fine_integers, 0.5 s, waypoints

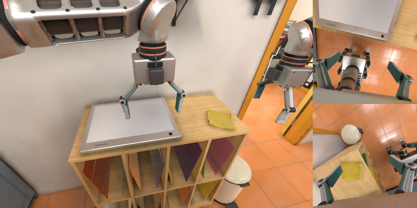R 497 -520 1017, 0 0 -100, -97 26 0, 144. L 489 -78 1072, 0 0 -100, 0 -100 0, 144. Camera 150 -17 1352, 80 -16 -58, -20 -98 0
49686,-51981,101663,19141,-24882,-17,14373,48900,-7753,107182,31413,-8,4,14400

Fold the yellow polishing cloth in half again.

done
